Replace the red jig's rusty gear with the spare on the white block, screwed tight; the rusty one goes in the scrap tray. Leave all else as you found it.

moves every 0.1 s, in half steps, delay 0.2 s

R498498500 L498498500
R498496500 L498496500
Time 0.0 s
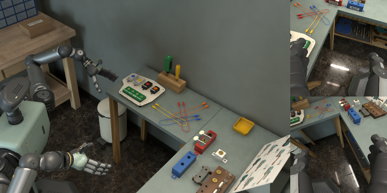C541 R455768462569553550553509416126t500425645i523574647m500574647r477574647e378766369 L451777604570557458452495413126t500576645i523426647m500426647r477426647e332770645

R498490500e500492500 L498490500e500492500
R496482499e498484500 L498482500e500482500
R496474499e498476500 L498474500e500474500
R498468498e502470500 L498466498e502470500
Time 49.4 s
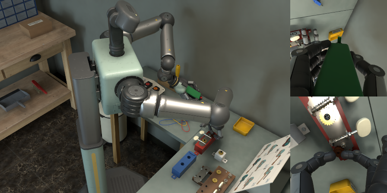C541 R605819541500600500457500590009t500486629i523588640m500512631r477588640e579716480 L578779584580560500540447575036t500527644i523476646m500473646r477476646e533698647

R498494500i500493504r500493504
R498488500i500494503r500494503
R498484500e502486502
R500466502
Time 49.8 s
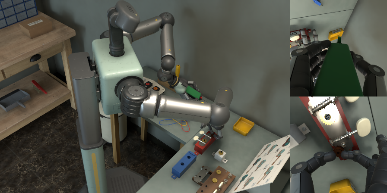C541 R605818541500600500457500590009t500486629i523580644m500512631r477580644e579716479 L578779584580561500540447575036t500527644i523476646m500473646r477476646e533698647

R505446505503500496500
R528446516510502487500
R556462529518504476500
R577476540525506469500
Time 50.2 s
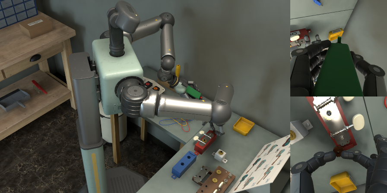C541 R608809543504600503458499591009t500486629i523578645m500512631r477579645e580710477 L578779584580560500540447575036t500527644i523476646m500473646r477476646e533698647

R583488543525506467500
R585494543525504465500e497518491
R584498545525504465500e497520493
R582500547527506466500e496528497
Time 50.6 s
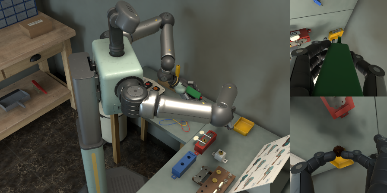C541 R626806553528594520460492591009t500486629i523578645m500512631r477579645e579712474 L578779584580561500540447575036t500527644i523476646m500473646r477476646e533698647

R584500547527506466500e497536508
R581510542523504471500e497542522
R573526539518502476500e497542536
R558532533511502483500
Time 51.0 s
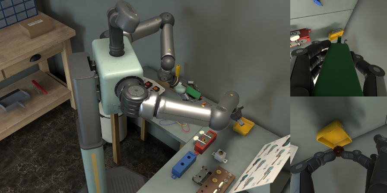C541 R645806563549580535461484591009t500486629i523578645m500512631r477579645e578718475 L578779584580561500540447575036t500527644i523476646m500473646r477476646e533698647

R539530524
R518520513
R504508503
hold
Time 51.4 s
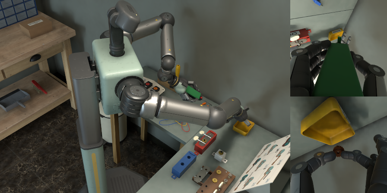C541 R655813568555575538461483590009t500486629i523578645m500512631r477579645e578724484 L579779584580561500540447575036t500527644i523476646m500473646r477476646e533698647

R496498497
hold
hold
R498516502
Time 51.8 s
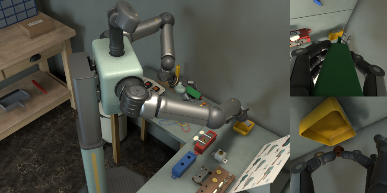C541 R655813568555575538461483590009t500486629i523578645m500512631r477579645e578725484 L578779584580560500540447575036t500527644i523476646m500473646r477476646e533698647

R496534501
R496542501
R498540500
R498534500
R496528499t500504498m500494497r500499500
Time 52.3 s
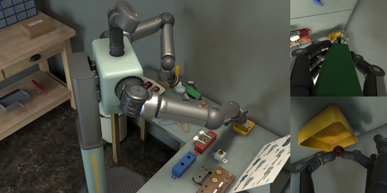C541 R655821568555575538461483590009t500486629i523578645m500512631r477579645e576730487 L578779584580561500540447575036t500527644i523476646m500473646r477476646e533698647

R498514500t500501499m500498499
Rt500499500m500501500r500501500
Rr500501500
Rt500498500m500502500
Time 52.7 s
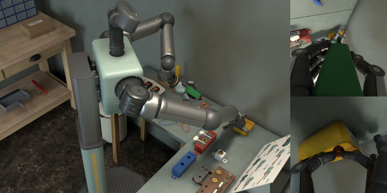C541 R655826569555575538461483590009t500485629i523578645m500512631r477578645e575733489 L578779584580561500540447575036t500527644i523476646m500473646r477476646e533698647

Ri500510495m500502500r500510495
Ri500516491m500502500r500514492
Ri500518488r500517489
Ri500513491r500512492
